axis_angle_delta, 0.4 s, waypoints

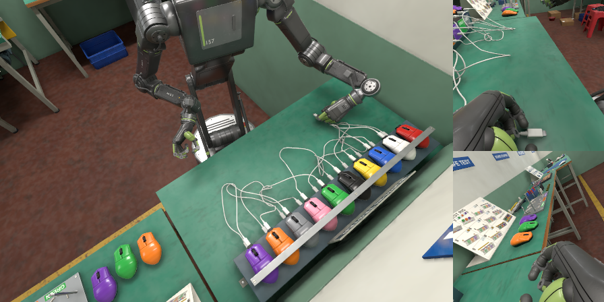R 409 -258 102, 92 16 -35, 17 -99 -1, 10, tips 18 29 106, 18 64 107, 6 43 74, -10 40 66, -22 39 60. L 375 362 15, -46 -22 -86, -44 90 1, 12, tips 18 -28 106, 18 -66 107, 6 -44 74, -10 -41 66, -21 -39 60. Base. Camera 841 -229 855, -47 13 -87, 35 93 -5

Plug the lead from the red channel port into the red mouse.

right position: 0.0 -0.1 0.0; rotation: 0.56 -0.82 0.10 0.1; gripper: 1.0; thumb: 0.0 0.0 0.0; index: 0.0 0.0 0.0; middle: 0.0 0.0 0.0; ring: 0.0 0.0 0.0; little: 0.0 0.0 0.0
left position: -0.2 -1.2 -1.7; rotation: 0.00 0.01 -1.00 9.6; gripper: 1.2; thumb: 0.0 -0.1 0.0; index: 0.0 0.0 0.0; middle: 0.0 0.0 -0.1; ring: 0.0 0.1 0.0; little: 0.0 0.0 -0.1
base: 0.0 0.0 0.0
